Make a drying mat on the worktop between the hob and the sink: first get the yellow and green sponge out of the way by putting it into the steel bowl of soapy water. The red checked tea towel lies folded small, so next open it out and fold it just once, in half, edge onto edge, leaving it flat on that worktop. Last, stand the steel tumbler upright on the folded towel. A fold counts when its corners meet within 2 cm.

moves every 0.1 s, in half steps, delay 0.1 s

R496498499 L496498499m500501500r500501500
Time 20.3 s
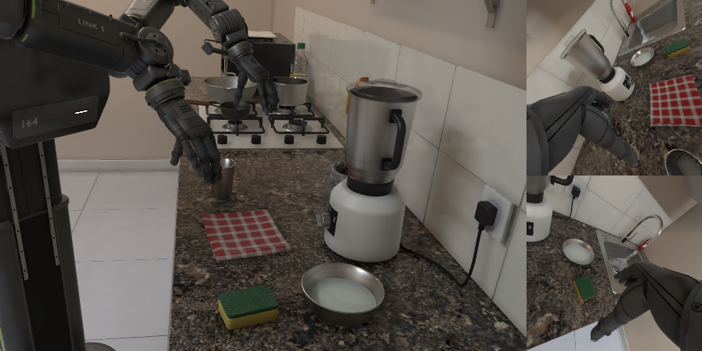C523 R475576434500600500580500440080t513490603i518589604m503590605r489590602l476588586e397511404 L497574532500600500420500560081t513510603i518411604m503411605r489410602l476412586e435510605

R492502497500494498500t500506501i500494501m500494500r500494500l500496502 L500514498498504498500t500497501i500502501r500502500l500501501
R485504492502486498500t500511501i500489501m500488500r500488500l500491504 L507540493495512493500t500491502i500505501m500502500
R476510483504476497500t500511501i500487501m500488500r500488500 L517572490491522489500t500497501i500502501
R467514477504468497500t500512500i500489500m500488500r500489500l500495502 L526598485488530484500t500502500i500499500
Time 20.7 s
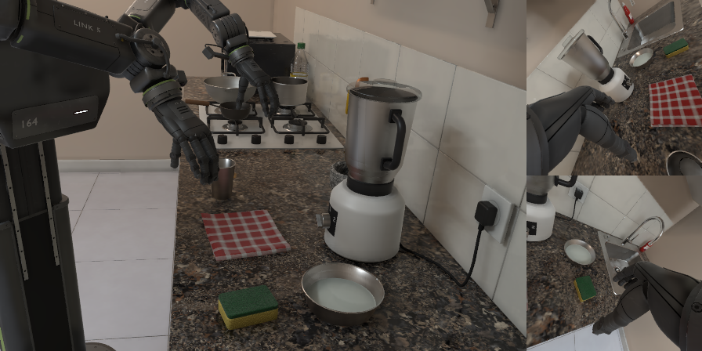C523 R474577433501600501583500444069t513498605i518580606m503581605r490581602l476581589e396512403 L498578532502600498422502563079t513505605i518415605m503412605r490412602l476413586e436511605

R461516473507462495500t500511500i500489500m500488500r500488500l501493502 L529614482486536482500
R457516472507458495500t500511500i500490500m500488500r500488500l501488502 L527618475485538480500
R457518472507458493500t500511500i500490500m500489500r500489500l500489501 L523612461486538480500
R456518470507456493500t500509499i500496499m500498499r500495500l500492500e427530454 L516602442491534479500
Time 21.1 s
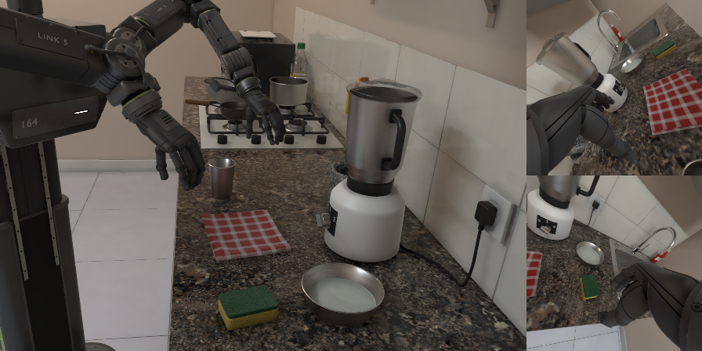C523 R470579430503600504592499460045t513510605i518567606m503568605r490568602l477573591e386516395 L503594529509599490435513575081t513508604i518413605m503412605r489412602l476413586e446521606

R456518470507456495500t500499500i500497500m500498500l500498500 L507584416497526479500
R458518470509456495500t500502500i500498500m500498500r500498500l500497500 L498562391503516480500
R458518470509456495500t501509498i500494499 L493538372507508481500
R458518470509456495500t502524494i500488497m500494498r500499500 L488522361509502481500
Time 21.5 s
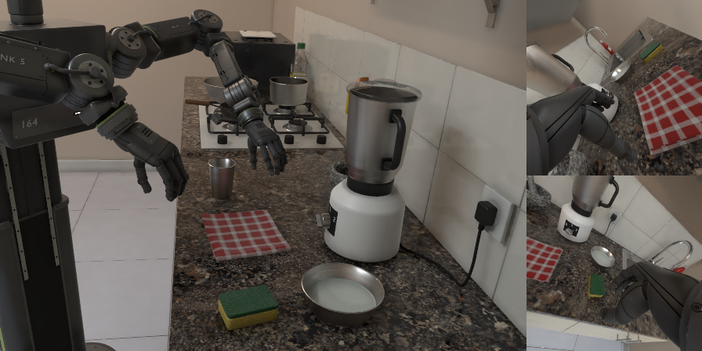C523 R462583425504599509599497488032t513516604i518561605m503562605r490562602l477564591e374521387 L506611514519597485451522584081t513509604i518413605m503412605r489412602l476413586e458540604

R458518470507456495500t500502500i500499500m500499500 L484512359509502481500
R458518470507456493500t499492502i500505501 L482510358508502483500
R458518470507456493500 L482510358508502483500
R458518470507456493500 L482510360508502483500e568592370
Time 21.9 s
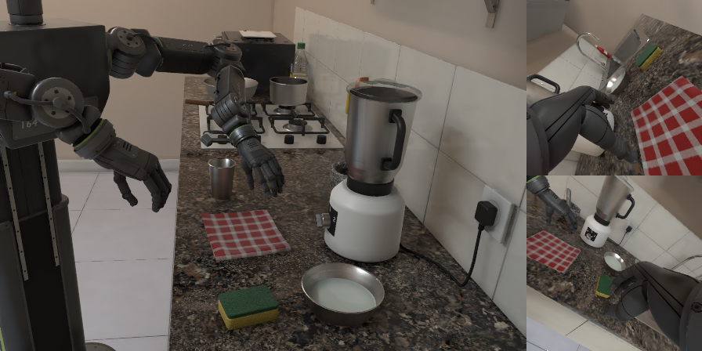C523 R456586420504599514599494510022t513524603i518558605m503560605r490561602l477563591e364527383 L504613494527596489454522586081t513509604i518413605m503412605r489412602l476413586e473558591

R458518470507456495500 L480512360508502483500e557582360
R460518470507456495500 L480512360508502483500
R459520472507456495500 L480512358508502483500
R459520472507456493500 L482512360508502483500
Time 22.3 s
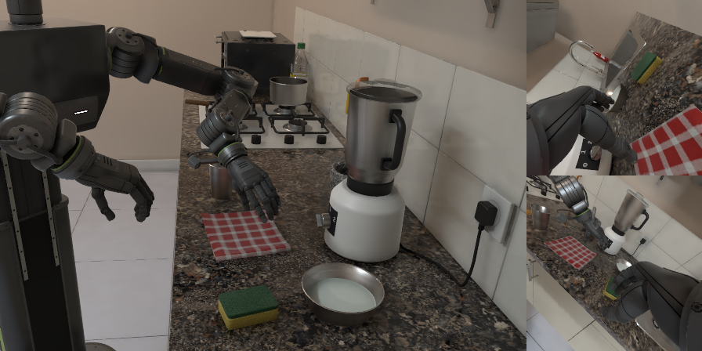C523 R449589415503598519593490536029t512519604i518561605m503560605r490561602l477563591e356536380 L502616468536593494457522587081t513509604i518413605m503412605r489412602l476413586e483572569

R459518472507456493500 L482512360508502483500
R459518472507456493500 L482514360508502485500e500532347
R459518474507456493500e494528499 L482514362508504485500e490522349
R459518474507456495500 L482514362508504485500e479514352
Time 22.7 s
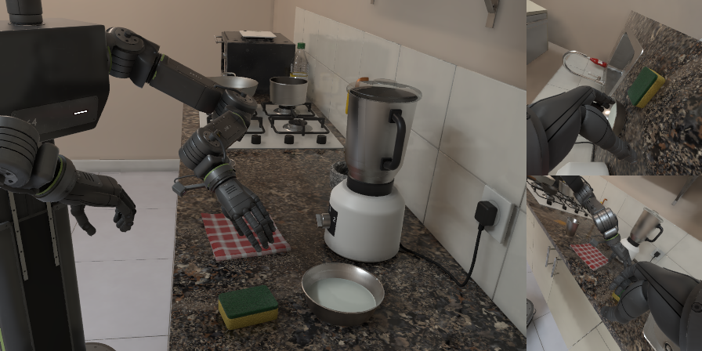C523 R442592410501597524580485557029t512518604i518561605m503560605r490561602l477563591e351544379 L499618444545590499460521589081t513509604i518413605m503412605r489412602l476413586e485581543

R463516477507458495500 L484512375506504485500e471510365
R468512480505464495500 L486510389506502487500e468504379
R478510487504474497500 L490508422503502490500e475500416
L493504459
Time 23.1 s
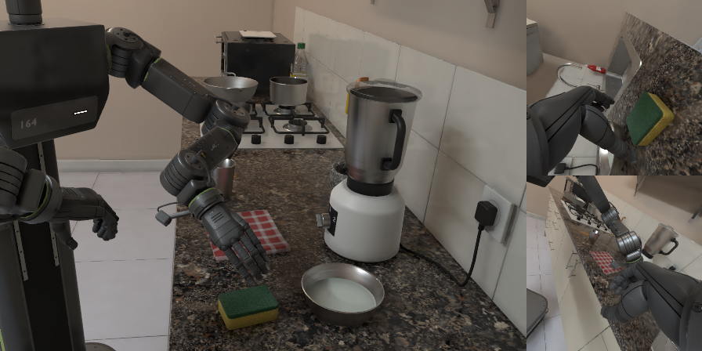C523 R436595406499596528565480573029t512518604i518561605m503560605r490561602l477563591e351547379 L497620423552586502463521590081t513509604i518413605m503412605r489412602l476413586e481583520

R494500501500494500500
hold
L501500504
hold
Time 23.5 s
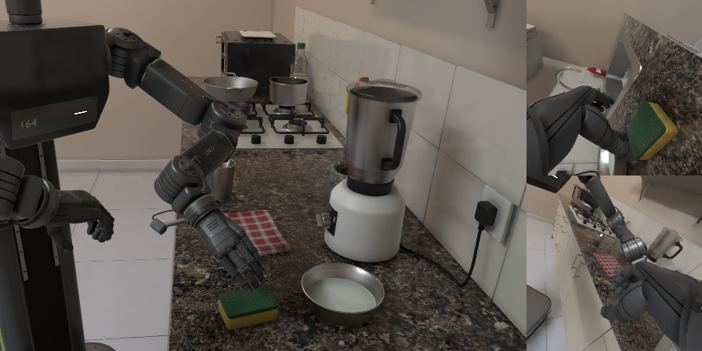C523 R435596405498596528561479576029t512518604i518561605m503560605r490561602l477563591e351548379 L497620420553585502464521591081t513509604i518413605m503412605r489412602l476413586e480583515

R500500502
hold
hold
R499498506 L501498506
hold
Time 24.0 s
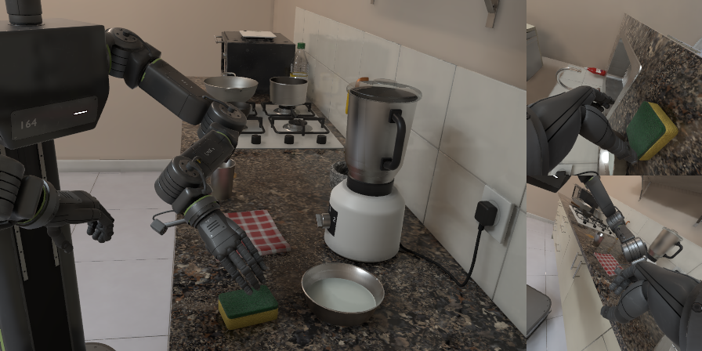C523 R435596405498596528562479576029t512518604i518561605m503560605r490561602l477563591e351548379 L497620419553585502464521591081t513509604i518413605m503412605r489412602l476413586e480583515

hold
hold
L500502502
L504520503
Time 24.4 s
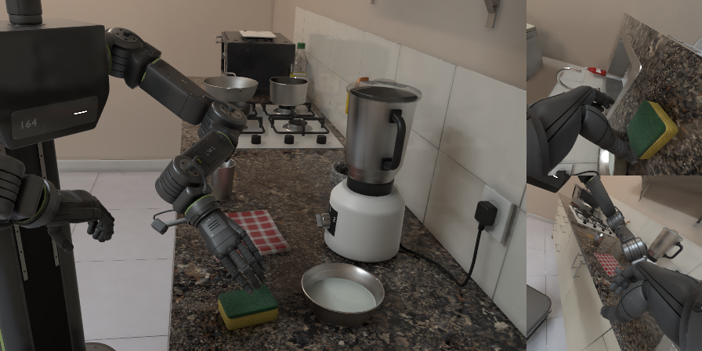C523 R435596406498596528562479576029t512518604i518561605m503560605r490561602l477563591e351548379 L497620420553585502464521591081t513509604i518413605m503412605r489412602l476413586e480583515

L508540503
L514560504
L514568502
L512564502
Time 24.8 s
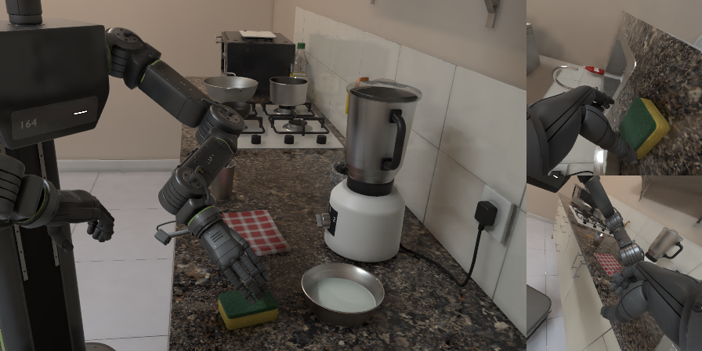C523 R435596406498596528562479576029t512518604i518561605m503560605r490561602l477563591e351548379 L498626420553585502463521591081t513509604i518413605m503412605r489412602l476413586e478585515

L510552501
L506532503500502498500
hold
hold
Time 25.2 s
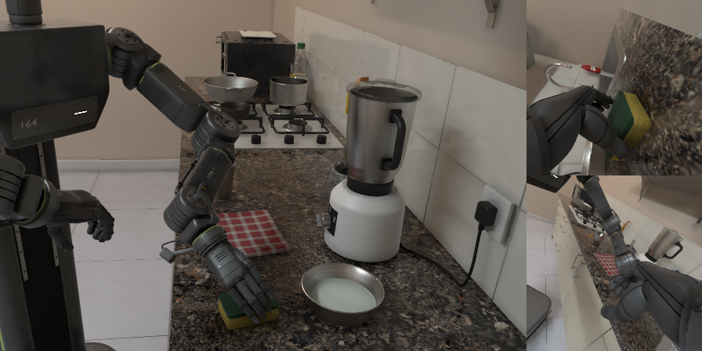C523 R435596406498596528562479576029t512518604i518561605m503560605r490561602l477563591e351548379 L500635420553585502464521591081t513509604i518413605m503412605r489412602l476413586e476589515

hold
hold
Lt500492501i500505501m500506500r500506500l500503502
Lt500487501i500511501m500511500r500511500l500507504
Lt500487500i500511500m500512500r500512500l501508504
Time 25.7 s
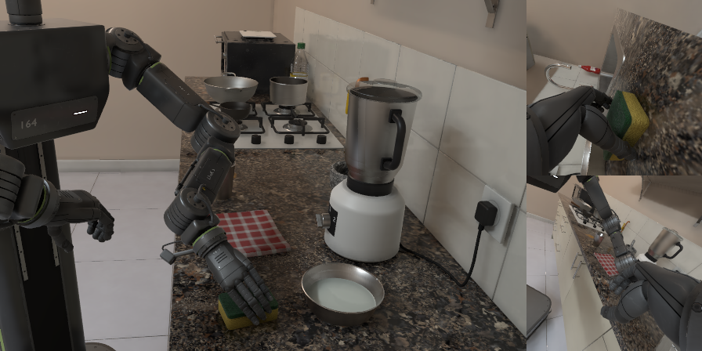C523 R435596406498596528562479576029t512518604i518561605m503560605r490561602l477563591e351548379 L500636420553584502464521591080t513507604i518414605m503414605r490414602l476414587e476589515

Lt500490499i500509499m500512500r500512500l501509503
Lt500496500i500509500m500505500r500505500l500510502
Lt500493500i500505500m500505500r500505500
Li500505500m500505500
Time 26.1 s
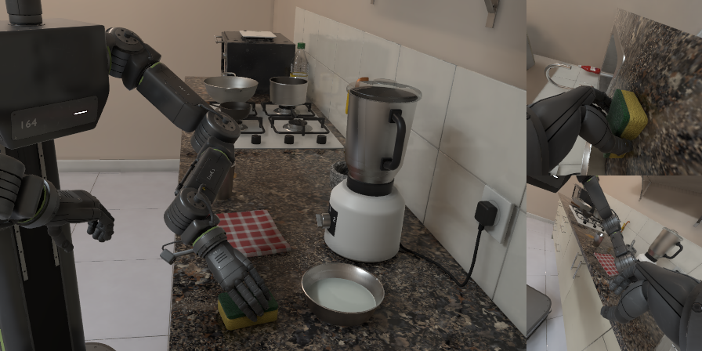C523 R435596406498596528562479576029t512518604i518561605m503560605r490561602l477563591e351548379 L500636420553584502464521591057t513496604i518428606m503427605r490428602l477428592e476589515

Lt500496500i500501500m500501500r500504500l500502500
Lt500491500i500503500m500501500r500503500
Lt500486500i500506500m500503500r500503500l500502500
L499484504t500486499m500504499
L499460504t501488499i500507500r500502500l500502500e512480500
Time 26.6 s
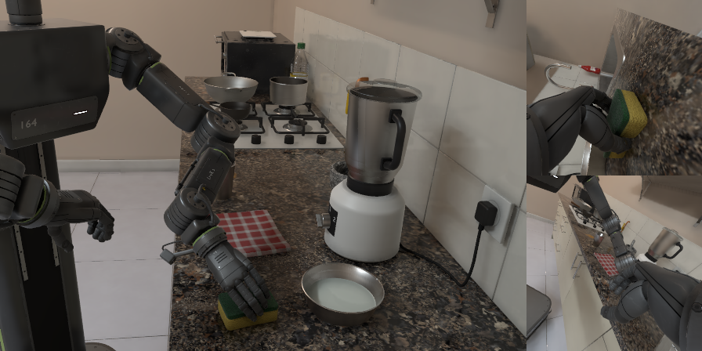C523 R435596406498596528562479576029t512518604i518561605m503560605r490561602l477563591e351548379 L500636420553584502464521591051t513492605i518429606m503428605r490432602l477431592e476589515

L509432505t501489498i500508499m500505499r500503500l500502500e522466503
L527410508t500489499i500508499m500505500r500503500l500503500e529454508
L557416514t500491499r500503500l500503500e530454514
L590438520t500494500m500504500r500503500l500503500e530458518
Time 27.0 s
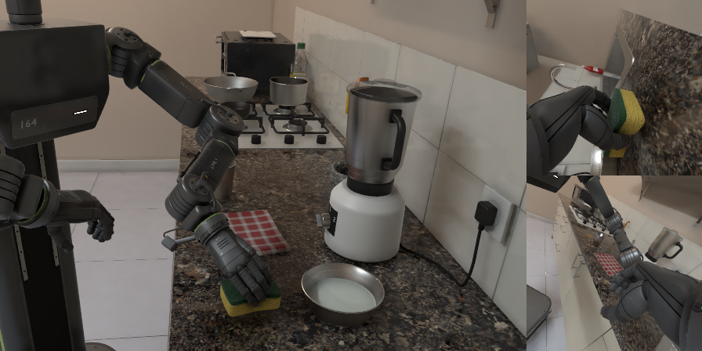C523 R435596406498596528561479576029t512518604i518561605m503560605r490561602l477563591e351548379 L502627420554584502464521591043t513487604i518432605m504431605r490435602l476434592e479584516

L616462525t500495500i500504500r500503500e526462520
L629478529t500496500
L631484529t500496500i500503500m500502500r500502500
L629486529498498500500t500497500
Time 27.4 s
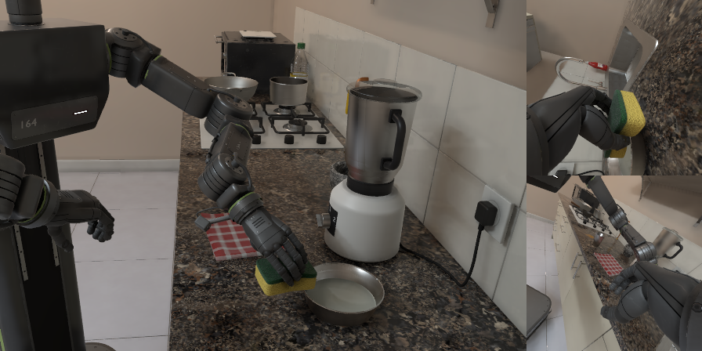C523 R435596406498596528562479576029t512518604i518561605m503560605r490561602l477563591e351548379 L519619423553585502464520591044t513489605i518432605m504433605r490438602l476437592e483578519

L618488526i500503500
L600490521
L570492517t500496500m500501500
L539494511
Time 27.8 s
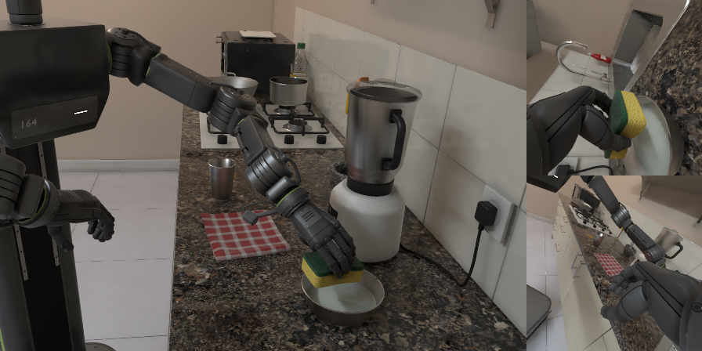C523 R435596406498596528562479576029t512518604i518561605m503560605r490561602l477563591e351548379 L539617427553585502464521591047t513491605i518432605m504432605r489438602l476437592e485574519

Lt500494500m500502500
Lt501489499i500506500m500503500
Lt501484498i499508499m500505499
Lt501484498
